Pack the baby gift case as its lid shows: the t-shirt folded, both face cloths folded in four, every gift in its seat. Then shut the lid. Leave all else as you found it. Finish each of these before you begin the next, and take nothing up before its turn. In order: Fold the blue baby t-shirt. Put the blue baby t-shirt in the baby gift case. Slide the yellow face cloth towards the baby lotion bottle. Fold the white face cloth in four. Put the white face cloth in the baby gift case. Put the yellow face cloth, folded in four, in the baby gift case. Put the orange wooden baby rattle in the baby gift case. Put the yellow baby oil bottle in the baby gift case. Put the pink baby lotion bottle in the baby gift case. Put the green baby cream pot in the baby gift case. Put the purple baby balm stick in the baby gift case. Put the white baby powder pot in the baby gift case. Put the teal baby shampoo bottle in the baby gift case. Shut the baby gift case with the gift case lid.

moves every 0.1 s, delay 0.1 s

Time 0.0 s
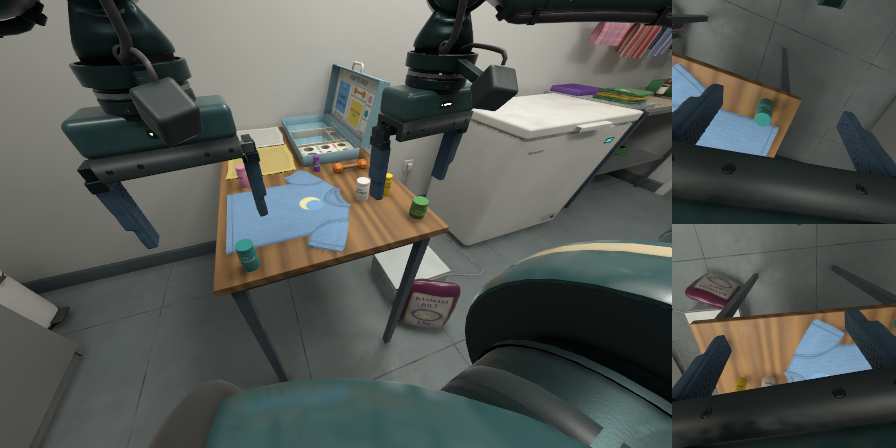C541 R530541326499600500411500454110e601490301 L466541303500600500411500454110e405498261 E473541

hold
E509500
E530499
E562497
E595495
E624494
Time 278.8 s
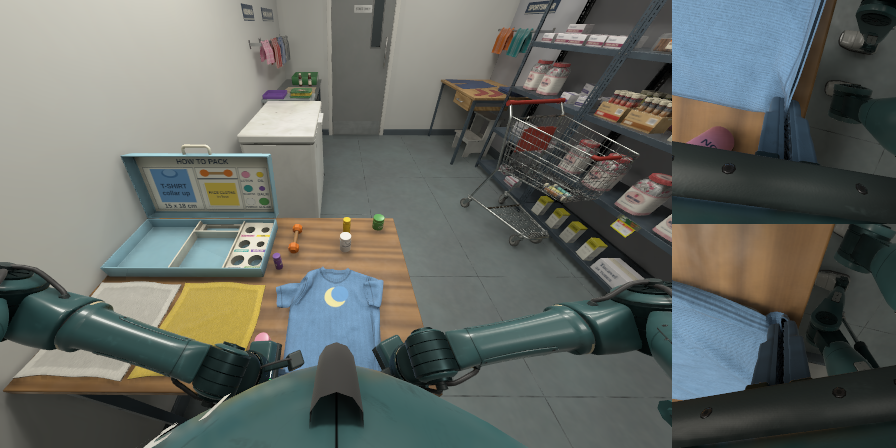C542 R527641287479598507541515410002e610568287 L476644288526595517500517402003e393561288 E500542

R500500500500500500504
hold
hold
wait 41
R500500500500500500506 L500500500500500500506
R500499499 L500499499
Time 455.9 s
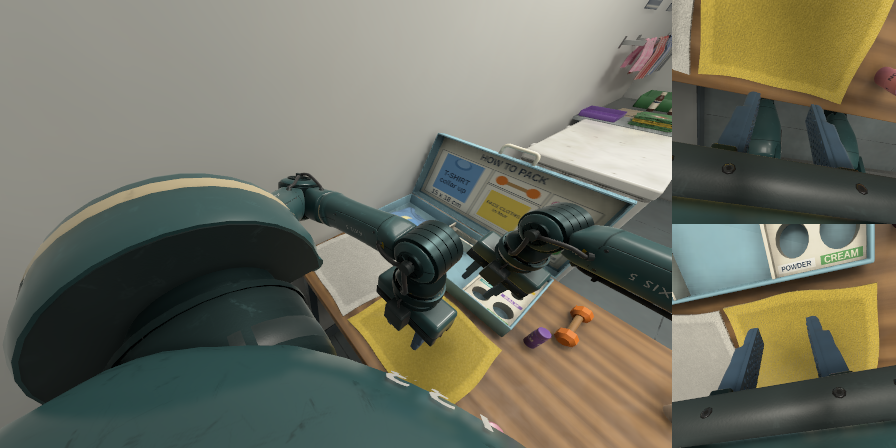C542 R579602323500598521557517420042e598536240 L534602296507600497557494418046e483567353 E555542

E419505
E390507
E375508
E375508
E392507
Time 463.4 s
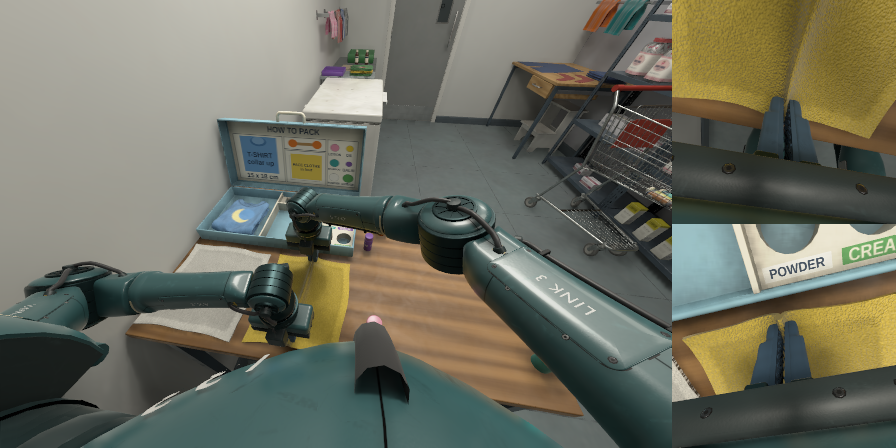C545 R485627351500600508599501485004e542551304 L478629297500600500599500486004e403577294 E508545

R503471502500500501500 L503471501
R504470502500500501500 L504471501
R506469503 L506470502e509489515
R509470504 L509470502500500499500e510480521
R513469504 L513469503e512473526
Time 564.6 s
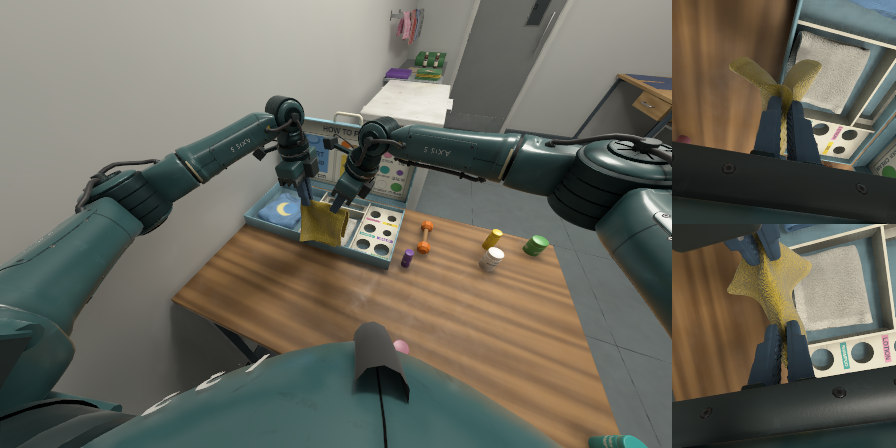C545 R500589361461591514537501593007e579533305 L485591367513599495538500592008e425551318 E508545

R498501503 L498502503
R499500501501500499500
hold
R500500500
hold
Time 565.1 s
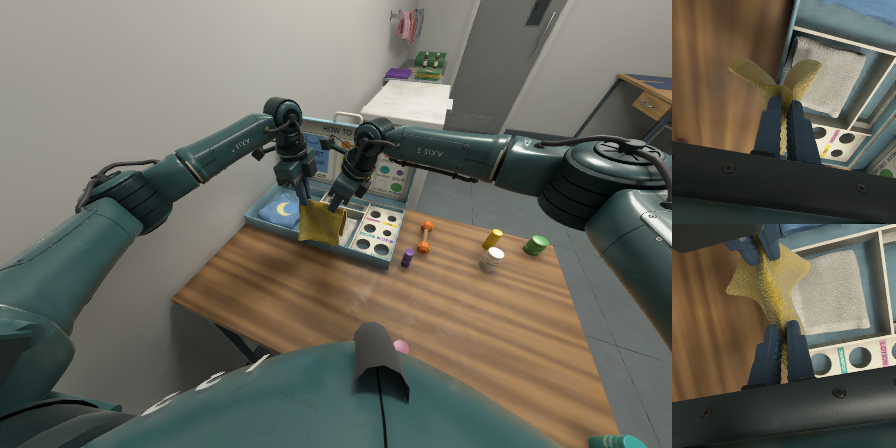C545 R499590362462591515537500593007e577534306 L484592368513599495538500593008e425551319 E508545

hold
hold
hold
hold
hold
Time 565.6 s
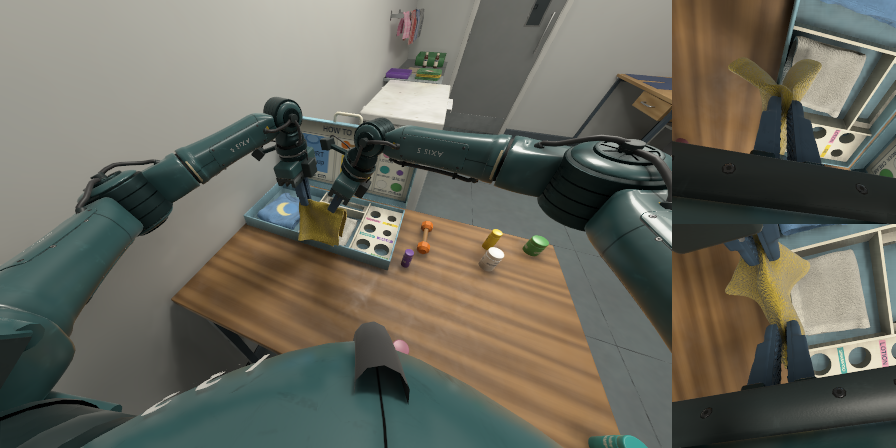C545 R499590362462591515537500593007e577534306 L484592368513599495538500593008e425551319 E508545

hold
R500501500 L500502500
R499503501 L499503501
R498507501 L498506501
R497509501 L497509501
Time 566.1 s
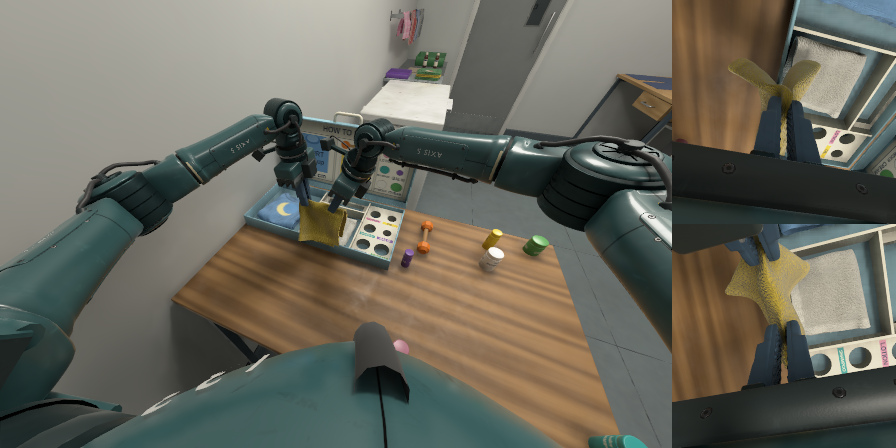C545 R499590363462591515537500593007e577534306 L484592369513599495538500593008e425551318 E508545

R497511501 L497511500
R497513502 L497512501
R498513503 L498513502
R500512504501500499500 L499512504501499500500
R501511505502500499500 L501511505
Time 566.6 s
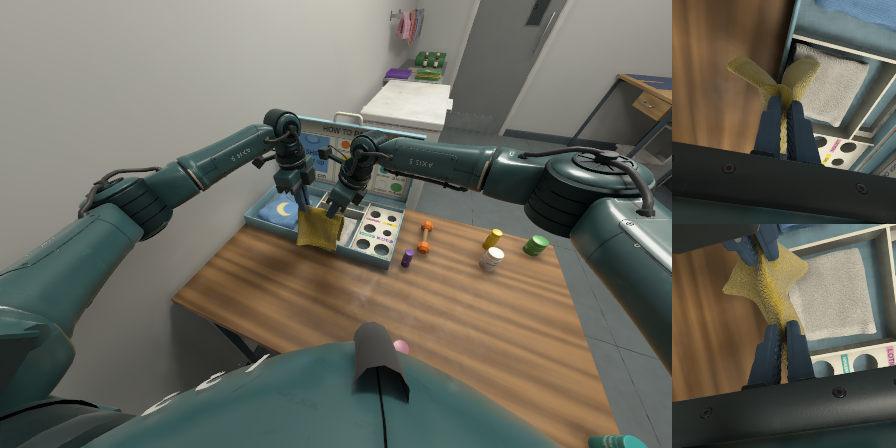C545 R497596364462591515537500593007e575537306 L483598369513599495538500593008e424554318 E508545

R502511506502501499500 L502511506502500499500
R504510508503501499500 L504510508503501499500
R505509509503500499500 L504509510503500499500
R506508511503500499500 L506508511503500498500
R506508512504500498500 L506508511504500498500
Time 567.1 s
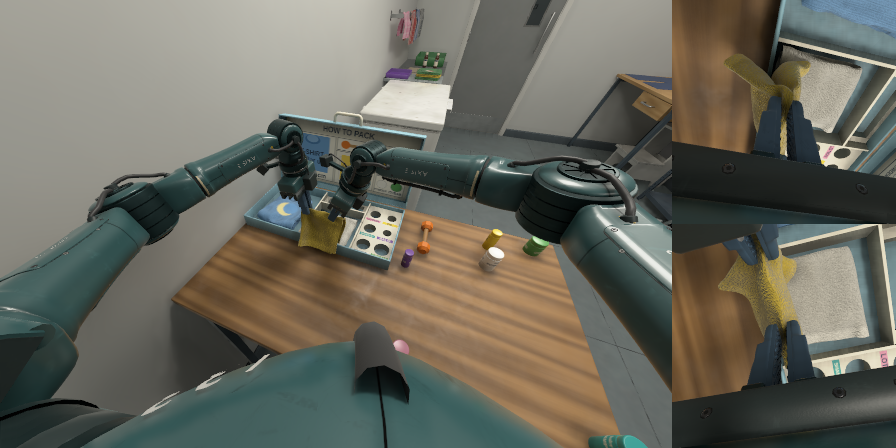C545 R499602367464591519537495593007e574540306 L484604373514599499537496593008e426556318 E508545

R506508512505500498500 L506507512504500498500
R506508512504500498500 L506507513504500498500
R507508512504500499500 L507508513504500499500
R507509512504500499500 L506509512504500499500
R507510512504500498500 L506509512504500499500
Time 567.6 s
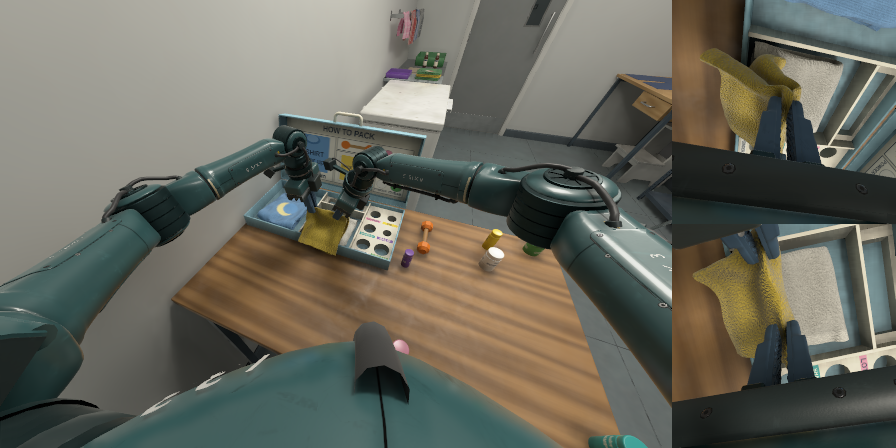C545 R502606374466591525536488592007e572542306 L487608380518598505537489592008e430557318 E508545

R506510512504500498500 L506510512504500498500
R506509512503500498500 L505510512504500498500
R506509512503500499500 L506510512504500499500
R506510511504500499500 L506509512503500499500
R506510511504500499500 L505510511503500499500
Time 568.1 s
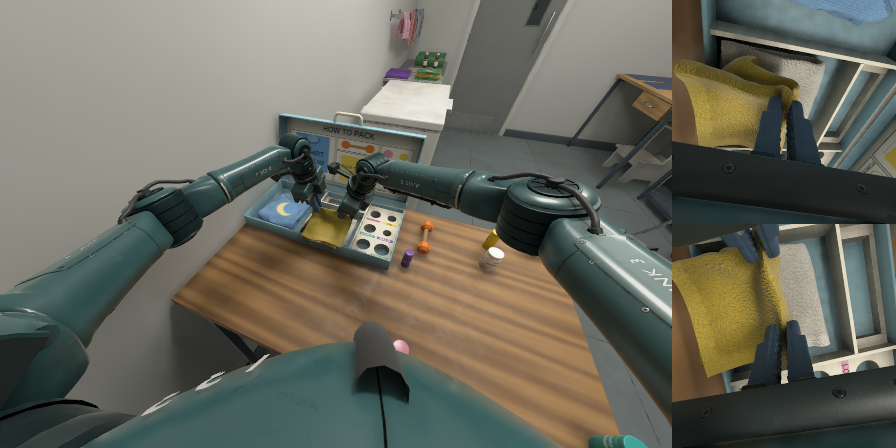C545 R505611380469590531536482591007e569546306 L491613386520597512537482591008e435559319 E508545

R505510510503500498500 L505510511503500499500
R505509509503500498500 L504509510503500499500
R506510509503500499500 L504509510503500499500
R505509509503500499500 L505509509503500499500
R505509509503500499500 L505509509503500499500
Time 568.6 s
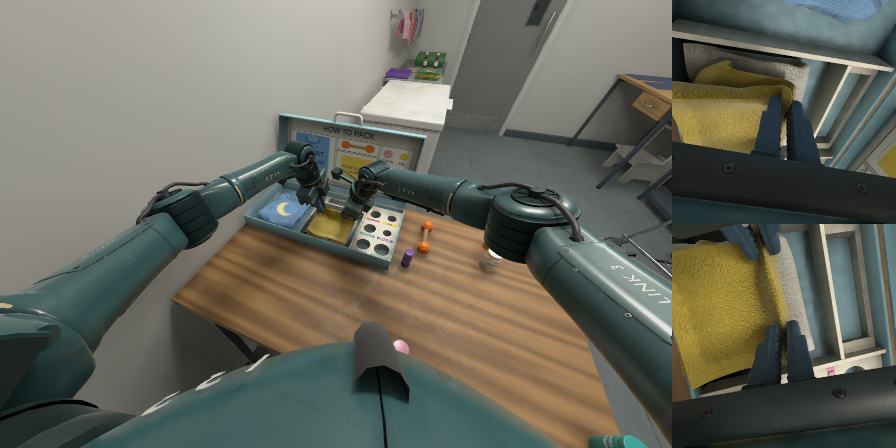C545 R508617386470589536536476590007e566550306 L493618392522596516536477590007e441560319 E508545

R505509508503500499500 L504509509503500499500
R504508508502501499500 L503508508503500499500
R504507507502501499500 L503507507503500499500
R503507506502500499500 L502506506503500499500
R503506505502500499500 L503505505
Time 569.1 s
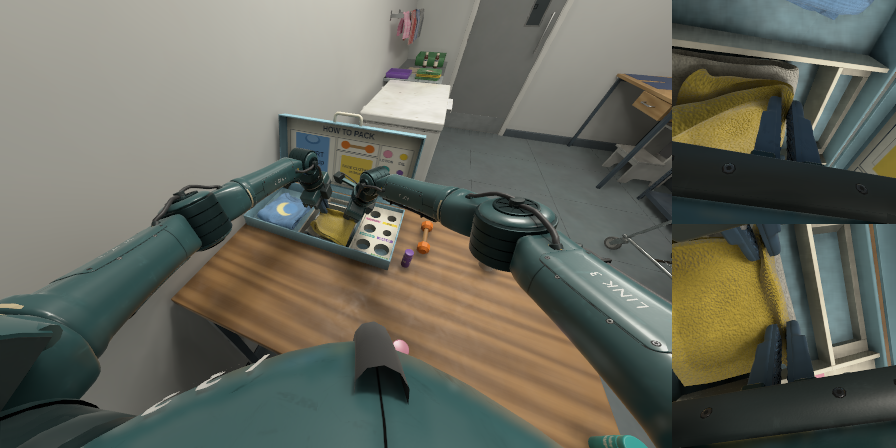C545 R510621390472587539536472589007e562553306 L495623396524595521536472589007e446561319 E508545

R502504503502500499500 L502504504
R502503502 L501503503501500500500
hold
R500501501
hold
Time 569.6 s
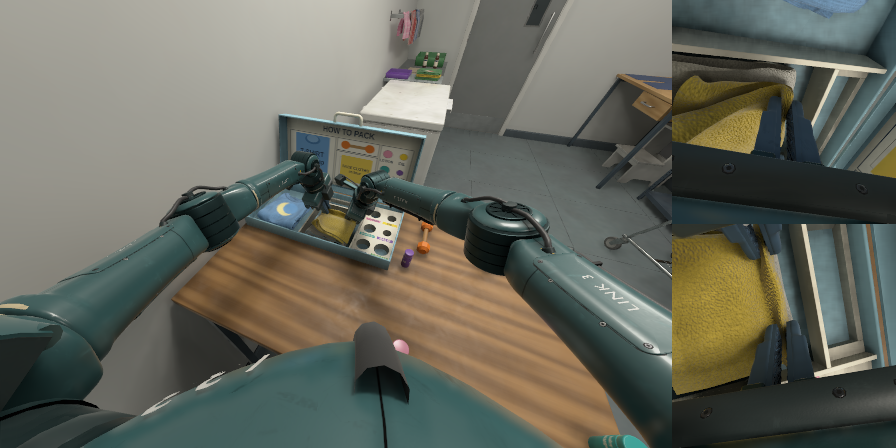C545 R511623392472587541535469588007e560555305 L496625397524594522536470588007e449561319 E508545

hold
hold
hold
L500500500501500499500
hold
R500500500500500499505 L500501501500500500505
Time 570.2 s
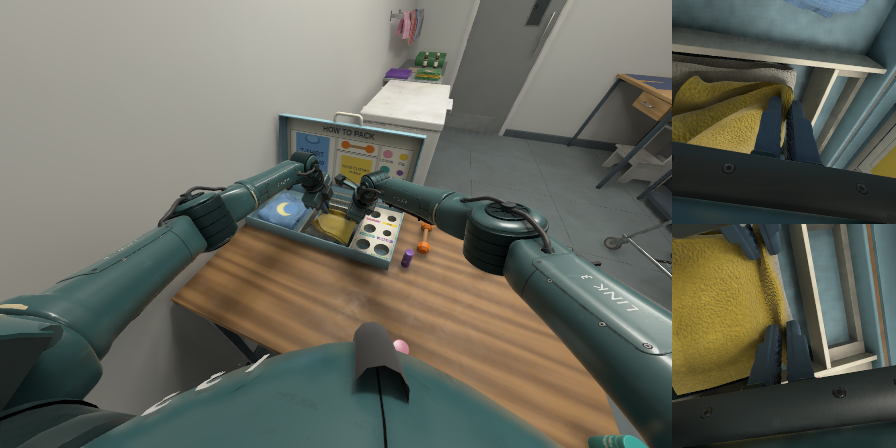C545 R511623392472587541535469588007e560555305 L496624397525594523536469588007e448561319 E508545

L500501501500500500500
R500500501500500500505 L501500501501500500510
R500499501
R500499501 L500499501
R501498502 L501498502
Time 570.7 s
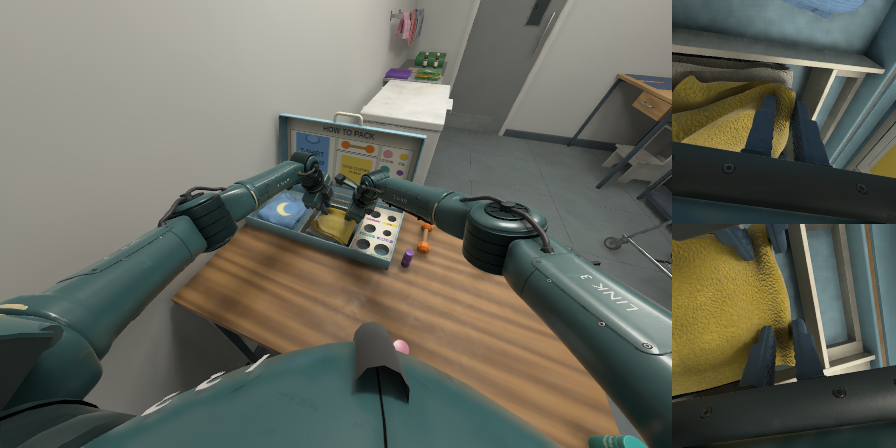C545 R511622392473587541535469588017e560554305 L496624398525594523536469588017e448561319 E508545

R502498504 L502497504
R502496505 L503496505
R502495505 L503494506
R501492505 L502492505
R501490503500499500503 L501490503500500500503
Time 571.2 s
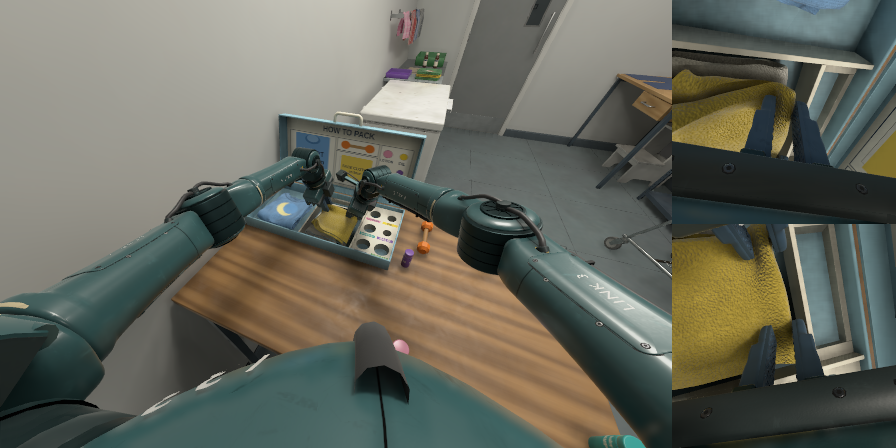C545 R512620394473587541535469588017e558554305 L497622400525594523536469588018e452559320 E508545

R500487500499500500500 L500488500499500500500
R499485497498500500503 L499485497498500500503
R497484493497500501500 L498484492497500501500
R496483490497500502503 L496483489496500502504
R497483487496500502500 L495483487496500502500
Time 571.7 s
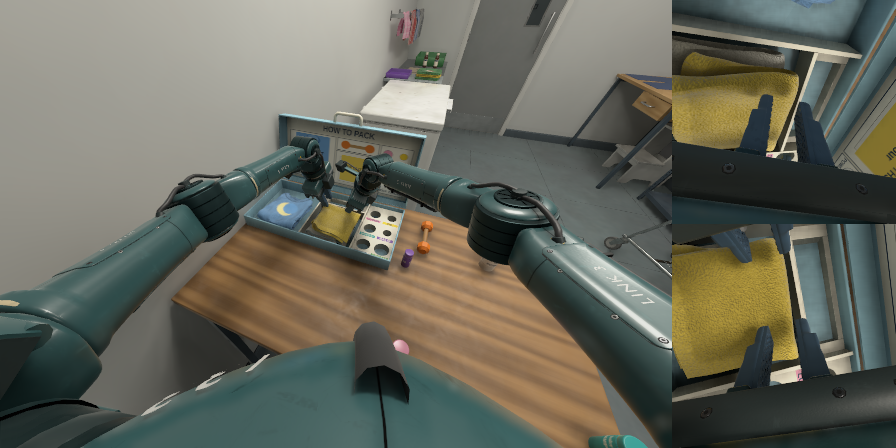C545 R512613392472588538535472589026e561550306 L497615398524595520536472589027e450556321 E508545

R496483485496500502503 L495483485496500501503
R496484483495500502500 L495485484495500501500
R498486482495500502503 L495487484495500502503
R501490480495500502500e519488499 L495490483495500502500
R502493478495500502503e520489498 L494492483495500502500
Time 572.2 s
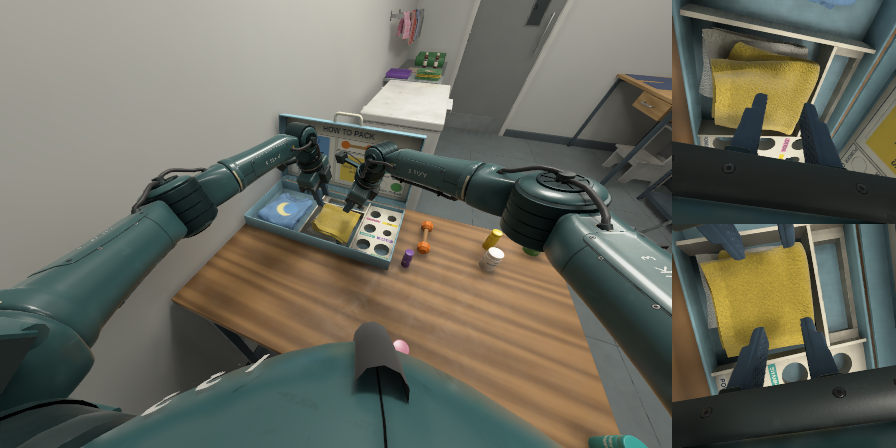C545 R510605383469590531536481591032e570544307 L494607390521597513537480591033e441554321 E508545

R502494479495500502500 L494494484495500502500
R502495482496500502500 L495495487496500502503
R502497486497500501500 L497498490497500501500
R502498491498500501500 L498499493497500501500
R501499496 L499499497
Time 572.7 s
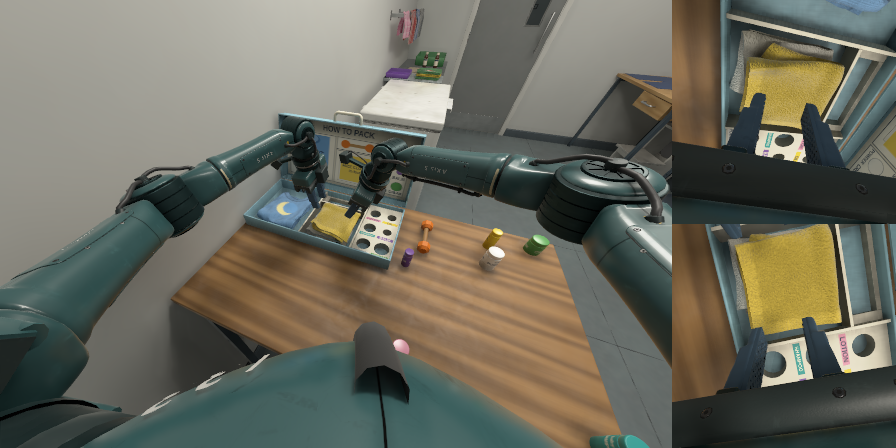C545 R511601374467591525536488592035e579539305 L491603383518598506537488592036e436554320 E508545

hold
R499500500499500500500
hold
hold
L500503500
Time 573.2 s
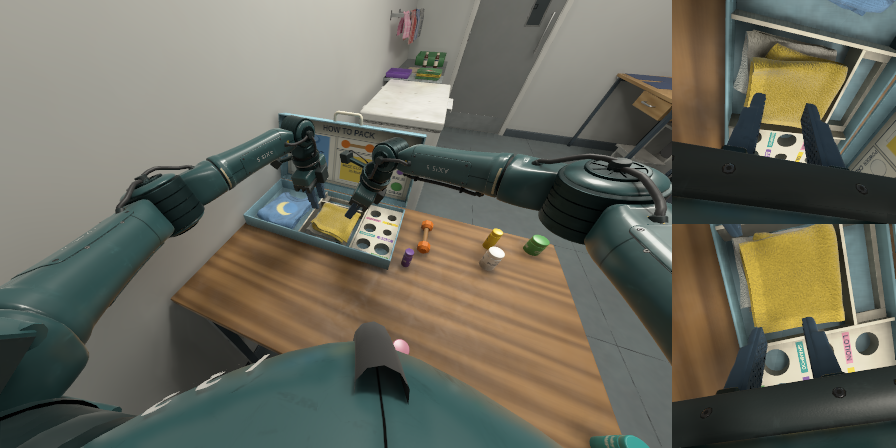C545 R512601373466591524537489592035e580539305 L491603383517598505537489592036e436553320 E508545

L500507500500499501504
L499513501499499502500
L498517502499500503507
L498519502499500504500
L499518502499499504500
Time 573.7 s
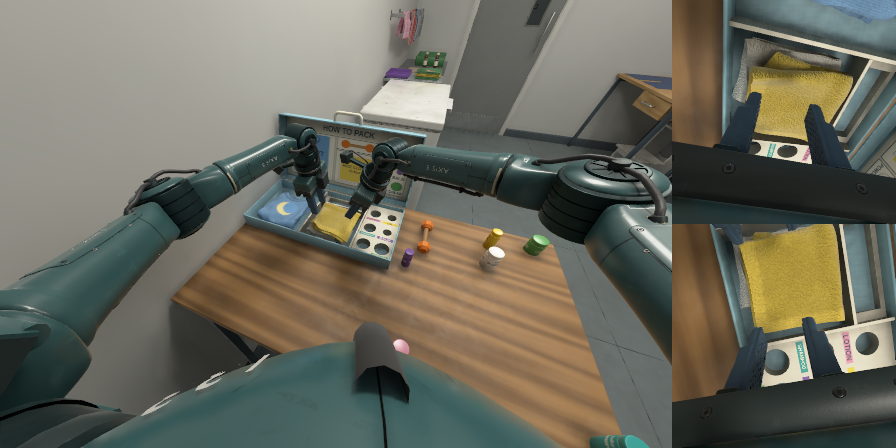C545 R512601373466591524537489592035e580539305 L491609383514599503537492592043e438555320 E508545

L499514502
L500510501499500501500
L499505501499500501500
L500501500
hold
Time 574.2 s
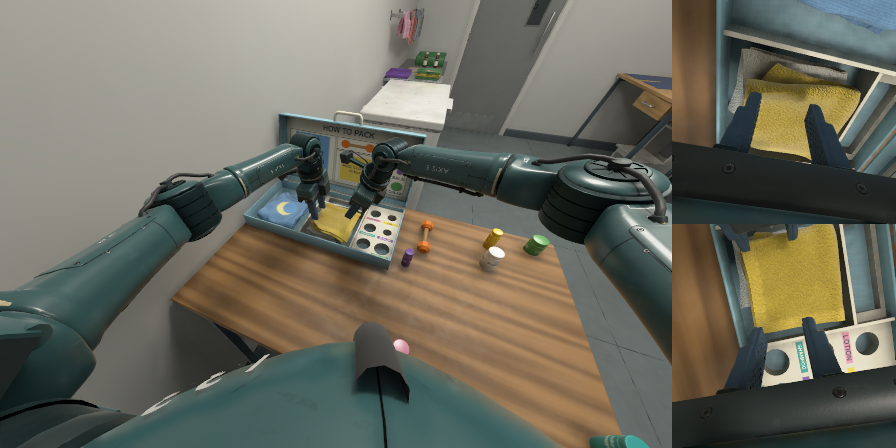C545 R512601373466591524537489592035e580539305 L491615384510599502537495593043e442556320 E508545

hold
hold
L499502500
L499504501
L498505501
L499505500
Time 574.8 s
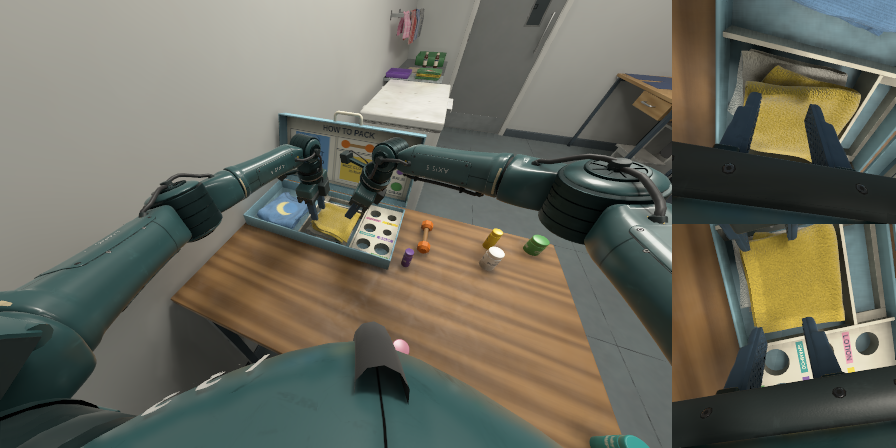C545 R512601373466591524537489592035e580539305 L490616384510599502537495593043e443556320 E508545

L498505500
L498506501
L498506501
L499505500
L498505501
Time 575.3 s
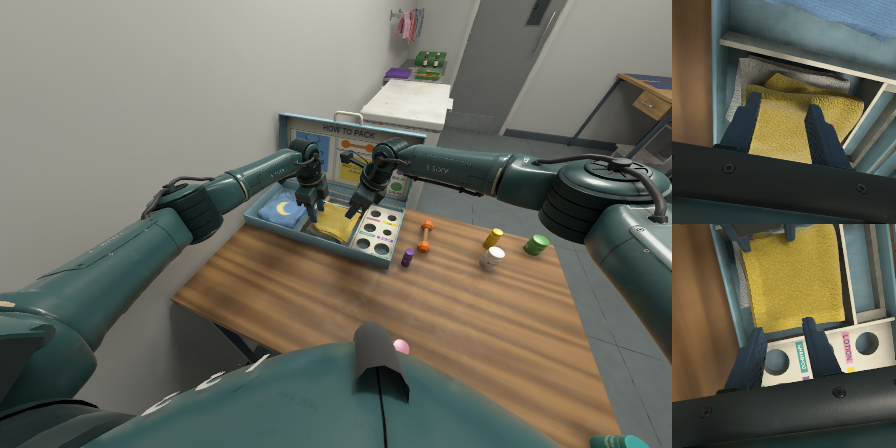C545 R512601373466591524537489592035e580539305 L489619384510599502537495593043e443557320 E508545

L497506501
L498506501
L499505500
L499505500
L498506500
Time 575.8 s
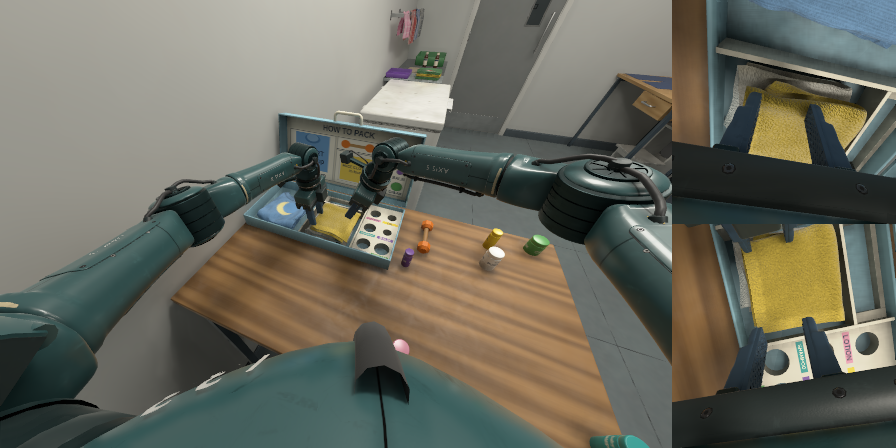C545 R512601373466591524537489592035e580539305 L489621384510599502537494593043e443559320 E508545

L499506501
L500506500
L500506500
L499506500
L499506501
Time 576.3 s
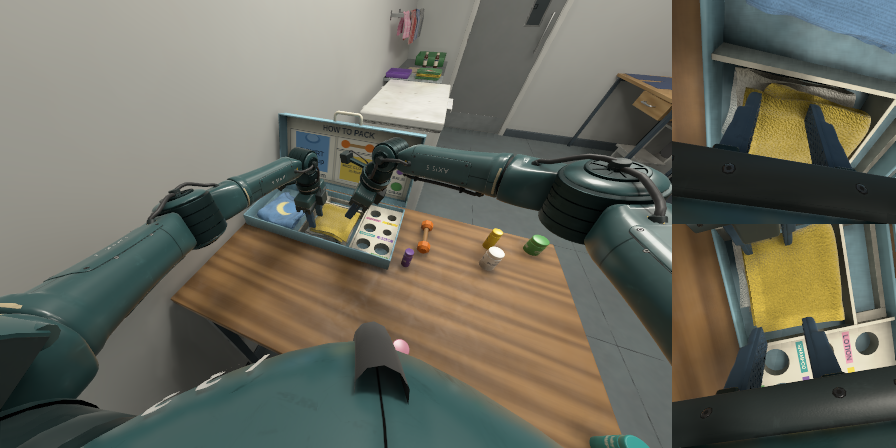C545 R512601373466591524537489592035e580539305 L488624384510599502537495593043e444560319 E508545

L499506501
L499506500
L499506500
L499506500
hold
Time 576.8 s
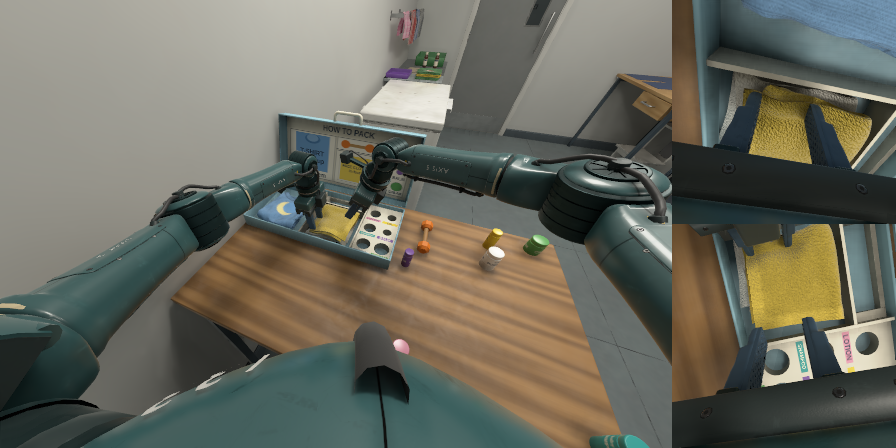C545 R512601373466591524537489592035e580539305 L488627385511599502537494593043e445560319 E508545

L500500500
hold
hold
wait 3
R502500500500501500500 L500500500
R505500500500502500500 L500498500
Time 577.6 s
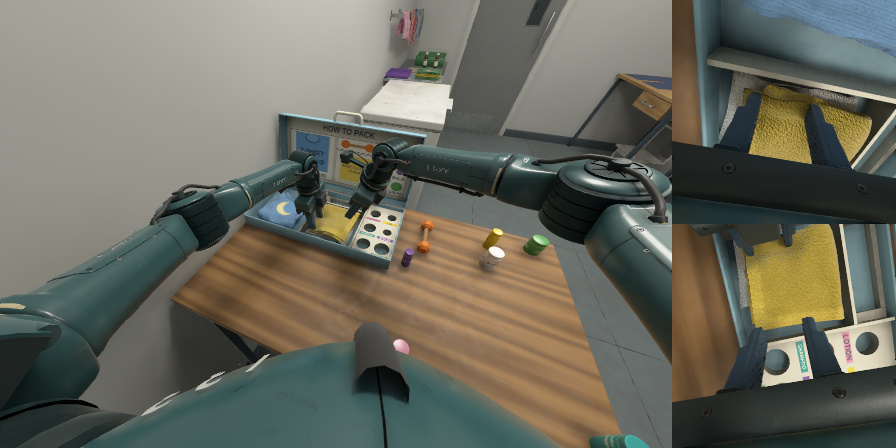C545 R512601373466591524537489592035e580539305 L488626385511599502537494593043e445560319 E508545

R509499501500503501500 L500496499
R513499500500504501503 L500493499
R517498500500505501500 L500490499
R520498500500507501500 L501487500
R524498500501508502500 L502485499500501501500
